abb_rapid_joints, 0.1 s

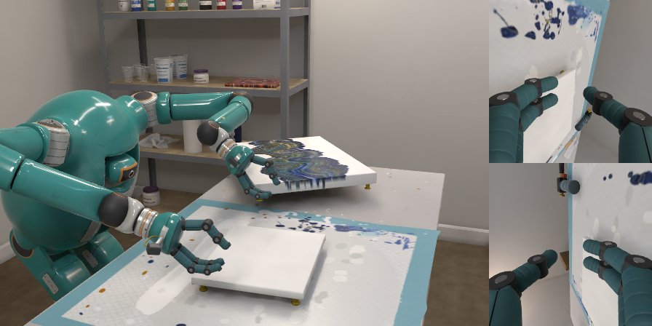R joints 107 102 -100 112 -8 -21 -67, 650 -382 918, 92 16 -35, -35 -4 -94, 30, tips 0 -24 145, 12 23 147, -12 23 146. L joints 111 51 -78 117 35 -82 -83, 610 36 917, 81 -9 -57, 58 4 81, 30, tips 0 24 146, 12 -23 147, -12 -23 147. Torso joints 368. Camera 1076 -1248 1404, -37 88 -29, 92 38 -2
T_ROB_R: MoveAbsJ [106.8,101.7,-100.0,112.1,-8.3,-20.8,-66.9], vmax, fine, tool0;
T_ROB_R: g_MoveTo 30.2;
T_ROB_R: Set_thumb [0.0,-24.4,145.2];
T_ROB_R: Set_index [11.5,22.9,146.6];
T_ROB_R: Set_middle [-11.5,23.1,146.3];
T_ROB_L: MoveAbsJ [111.4,51.5,-77.8,117.2,34.7,-82.2,-83.0], vmax, fine, tool0;
T_ROB_L: g_MoveTo 29.8;
T_ROB_L: Set_thumb [0.0,24.2,145.7];
T_ROB_L: Set_index [11.5,-22.8,146.9];
T_ROB_L: Set_middle [-11.5,-22.8,146.7];
Set_torso [367.8];

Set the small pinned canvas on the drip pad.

T_ROB_R: MoveAbsJ [109.0,103.9,-100.7,113.7,-4.2,-20.0,-70.9], vmax, fine, tool0;
T_ROB_R: Set_index [11.5,23.0,146.3];
T_ROB_R: Set_middle [-11.5,23.2,146.3];
T_ROB_L: MoveAbsJ [112.6,52.0,-76.9,118.6,36.6,-83.9,-83.1], vmax, fine, tool0;
T_ROB_L: g_MoveTo 29.2;
T_ROB_L: Set_thumb [0.0,23.9,145.6];
T_ROB_L: Set_index [11.5,-23.1,147.0];
T_ROB_L: Set_middle [-11.5,-22.7,146.8];
